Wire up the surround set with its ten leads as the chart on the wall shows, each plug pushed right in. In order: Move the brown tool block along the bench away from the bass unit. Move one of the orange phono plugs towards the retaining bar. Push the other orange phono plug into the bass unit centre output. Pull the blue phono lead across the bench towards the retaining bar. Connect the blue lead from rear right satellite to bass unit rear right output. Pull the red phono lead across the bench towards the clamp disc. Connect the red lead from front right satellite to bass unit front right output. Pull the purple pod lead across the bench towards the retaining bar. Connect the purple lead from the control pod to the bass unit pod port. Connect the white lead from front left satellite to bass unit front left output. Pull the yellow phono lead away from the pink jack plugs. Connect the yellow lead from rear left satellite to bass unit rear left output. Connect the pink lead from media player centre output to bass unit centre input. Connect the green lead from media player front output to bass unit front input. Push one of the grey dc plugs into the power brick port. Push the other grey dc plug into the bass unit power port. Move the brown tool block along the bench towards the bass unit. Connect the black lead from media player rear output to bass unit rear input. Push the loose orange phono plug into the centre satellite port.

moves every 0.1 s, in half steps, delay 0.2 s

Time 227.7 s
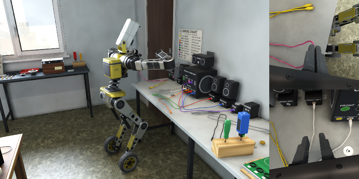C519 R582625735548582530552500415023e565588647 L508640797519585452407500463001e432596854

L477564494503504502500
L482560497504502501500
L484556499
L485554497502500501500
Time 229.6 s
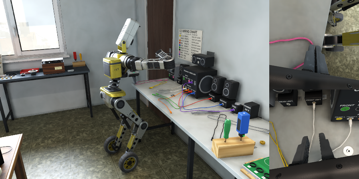C519 R582625735548582530552500415023e565588647 L497672795515588456406500467001e428604852

L514500459
L516500453
L515500454
L514500451
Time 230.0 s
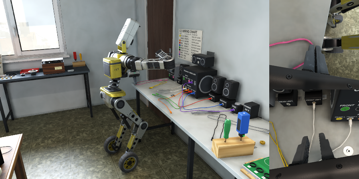C519 R582625735548582530552500415023e565588647 L499672789515589456406500467002e432605853

L514500456500500500534
L507500473
L501500491
hold
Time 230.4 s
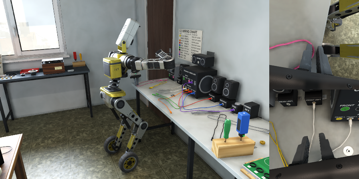C519 R582625735548582530552500415023e565588647 L502672780515589456406500467026e442609853

L501494503
L495466518
L489436534
L485422539
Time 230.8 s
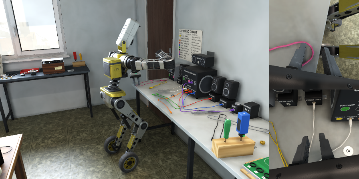C519 R582626735548582530552500415023e565588647 L502671780515589456406500467036e443610853

L487426537
L491454523
hold
hold
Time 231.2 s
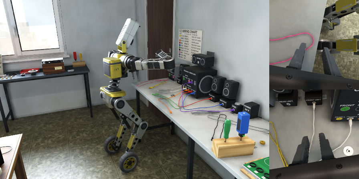C519 R582625735548582530552500415023e565588647 L499655788516589456406500467036e433602854

hold
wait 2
L500502500
hold
hold
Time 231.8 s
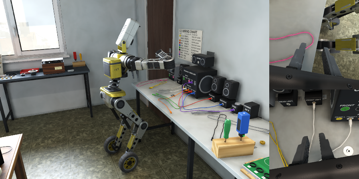C519 R582625735548582530552500415023e565588647 L499655788515589456406500467036e432601853

hold
R494504498500484500500 L509502497498506499500e515494503
R490508498500470500500 L517502493498512499500e531496504
R488510496500464500500 L520500489498514499500
R487510498500462500500 L518500491498514499500
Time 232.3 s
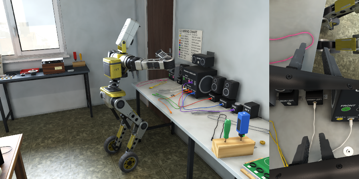C519 R581626735547582532556500417023e564588646 L500655788515588455405500469036e433600854

R488510496500464500500 L517502493500514500500
R488510496500464500500 L518500491500514500497
R488510496500464500500 L521500490498514499500
R488510496500464500500 L520502492497514501500
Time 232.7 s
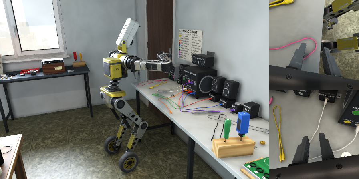C519 R578628734537582544577500436023e559591638 L504655786510588453402500479036e441601854

R488508496500464500500 L518502491497514501500
R488510496500462500500 L518500491498512499500
R487510498500462500500 L518500491498512499500
R488510496500464500500 L518502491500514500500
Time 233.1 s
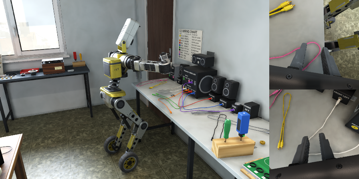C519 R576630733523582552591500459023e555592633 L508655784505587451401500490033e448602854

R488510496500464500500 L518502491500514500500
R488510496500462500500 L520500492498514499497
R487508498500462500500 L520500492497514501500
R487510498500464500500 L518502491497514501500
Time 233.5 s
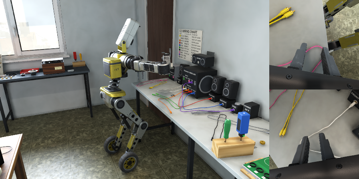C519 R573632732508582556599500486023e553593631 L512656782500587450400500500033e455603853

R488510496500464500500 L518502491498514499500
R486510495500462500500 L518500491500514500500
R486510495500462500500 L520500492499512502500
R488510496500464500500 L520502492497512501500
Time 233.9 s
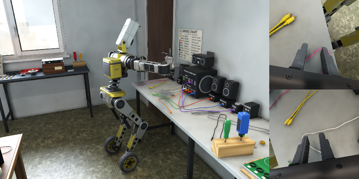C519 R570634732492582556599500514023e554594632 L517656780495586449401500511030e462605852

R487510498500464500500 L518502491498514499500
R487510498500464500500 L518500491498514499497
R488510496500464500500e517496517 L518500491500514500500
R488510496500464500500 L518502491499514502500
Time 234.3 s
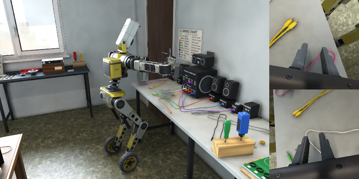C519 R567636731476582552591500541023e556595635 L521656778489585449402500521030e469606849

R488510496500464500500 L518502491499514502500
R488510496500464500500 L520502492498514499500
R488508496500464500500 L520500492498514499500
R487510498500464500500 L518502491499512502500
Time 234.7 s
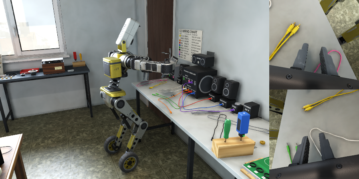C519 R564639730463582544577500564023e560595639 L525656776483585450405499531027e476606846

R487510498500464500500 L518502491499512502500
R488510496500464500500 L518500491498514499497
R488510496500464500500e518498527 L520500492498514499500
R488510496500464500500 L520502492499514502500
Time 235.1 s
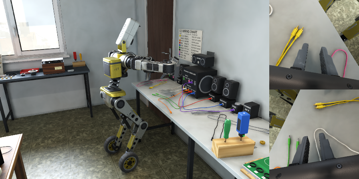C519 R562641730452582532556500583023e564596644 L529657774478584451409500541027e482607842

R488508496500464500500 L520502492499514502500
R488508496500464500500 L518500491500514500500
R488510496500462500500 L518500491500514500500
R488510496500464500500 L518502491497512501500
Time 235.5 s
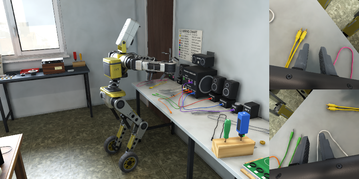C519 R559643729445582518531500595023e567596650 L534657772472583452414500551024e489608838

R487510498498464499500 L518502491497512501500
R487510498498464499500 L518500491500514500500
R488510496500464500500 L520500492500514500500
R488510496500464500500 L520502492499514502500
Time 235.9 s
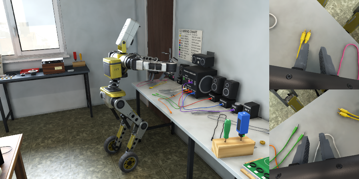C519 R556645728443582502503500600023e570598657 L538657770467583454419500559024e494608833

R487510498500464500500 L518502491499514502500
R488510496500466500500e508500527 L516502491500512500500
R492506497500480500500e505496518 L511500495500508500500
hold
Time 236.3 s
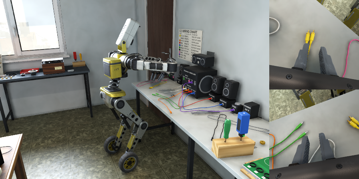C519 R553647728444582486476500597023e573599664 L542657768461582458426500568024e500608827

hold
R502500501500500500500
hold
L497502498
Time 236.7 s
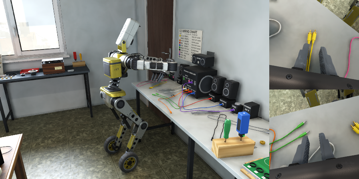C519 R552648727446582481467500594023e573598666 L543657768460582459429500570024e502608824

L478510482
L458520466
L448524459
L450524460e486512513
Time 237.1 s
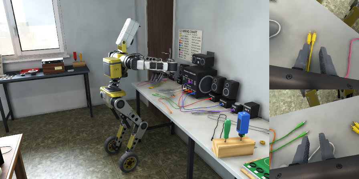C519 R552648728446582481467500594023e573598667 L541658766460582459429500570024e501608825

L460530467500498500500
L471536475
L483540486
L492540494
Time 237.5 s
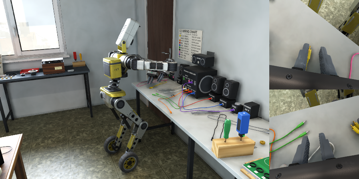C519 R552648728446582481467500594023e573599667 L531664758460582459428500570024e499612827

L498532496
L502522497
L511510491
L517504483
